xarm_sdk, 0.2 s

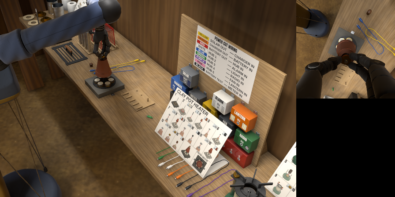R 728 -28 256, 0 -1 -100, 93 38 0, 18, tips 0 -22 177, 15 19 177, -15 19 177. Base. Camera -126 -1748 1439, 45 63 -63, 82 -57 1
arm.set_servo_cartesian([728.2, -28.1, 256.4, -180.0, 0.3, 112.1])
arm.set_gripper_position(101)
arm.move_thumb(0.0, -21.8, 176.7)
arm.move_index(15.2, 18.9, 176.8)
arm.move_middle(-15.2, 18.7, 176.9)
base.move(0.0, 0.0, 0.0)

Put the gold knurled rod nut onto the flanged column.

arm.set_servo_cartesian([728.9, -27.6, 256.1, -179.9, 0.2, 119.0])
arm.set_gripper_position(109)
arm.move_thumb(0.0, -23.4, 176.8)
arm.move_index(15.2, 20.4, 176.8)
arm.move_middle(-15.2, 20.2, 176.9)
base.move(0.0, 0.1, 0.0)
